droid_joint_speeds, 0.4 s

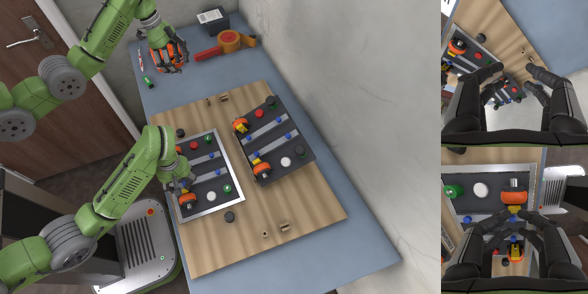R joints -22 -29 72 72 64 -153 -92, 407 -68 110, 0 0 -100, -100 3 0, 9, tips 18 -13 147, 18 13 147, -18 14 147, -18 -12 147. L joints 19 -10 95 36 74 -144 -89, 537 282 249, 22 -22 -95, 70 72 0, 36, tips 18 26 146, 18 -26 147, -18 -26 146, -18 26 147. Torso joints 708. Base. Camera 470 -411 856, 12 48 -87, 93 -37 -8

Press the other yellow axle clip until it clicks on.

[0.01, 0.01, -0.07, 0.04, -0.04, 0.04, -0.04, 1.00, 0.000, 0.016, 0.000, 0.000, -0.014, 0.000, 0.000, -0.013, 0.000, 0.000, 0.014, 0.000, 0.00, 0.00, 0.00, 0.00, 0.00, 0.00, 0.00, 0.71, 0.000, 0.000, 0.000, 0.000, 0.000, 0.000, 0.000, 0.000, 0.000, 0.000, 0.000, 0.000, 0.000, 0.000, 0.000, 0.000]
